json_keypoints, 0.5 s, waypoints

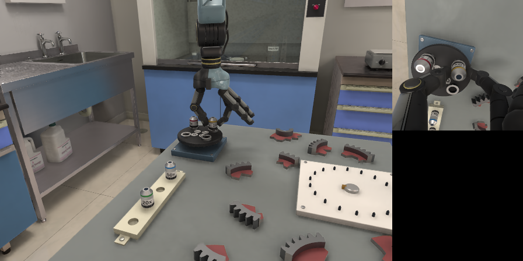R 620 -300 97, -1 -1 -100, -100 -3 1, 24, tips 0 -23 176, 30 125 156, 0 25 177, -30 124 157. Camera 463 552 428, 22 -89 -39, -97 -23 -3
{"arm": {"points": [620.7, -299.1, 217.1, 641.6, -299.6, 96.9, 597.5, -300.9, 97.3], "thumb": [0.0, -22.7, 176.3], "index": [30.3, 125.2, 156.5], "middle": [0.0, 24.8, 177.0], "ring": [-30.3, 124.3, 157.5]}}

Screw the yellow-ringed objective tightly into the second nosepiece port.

{"arm": {"points": [618.5, -299.4, 221.1, 642.0, -296.3, 100.9, 593.2, -305.2, 101.3], "thumb": [0.0, -26.2, 176.8], "index": [30.3, 126.0, 155.7], "middle": [0.0, 27.5, 177.2], "ring": [-30.3, 126.7, 155.8]}}
